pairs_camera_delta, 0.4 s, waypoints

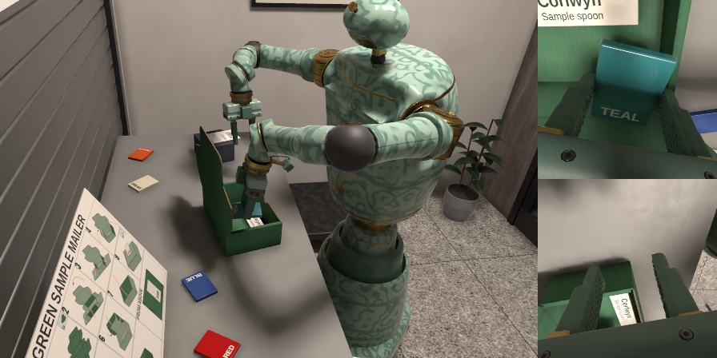R -79 -125 1369, 3 92 40, 92 -19 35, 45. L -59 74 1142, -24 83 50, 13 53 -84, 57. Base. Camera 790, 5 -84 -53

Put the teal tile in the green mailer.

R: position x=+0 y=+0 z=+0 rotation rx=-0.1 ry=+0.0 rz=+0.0 | L: position x=-40 y=+1 z=+61 rotation rx=+0.9 ry=-12.3 rz=-7.6 grip=-10 | base forward=+0 left=+0 turn_left=+0.0
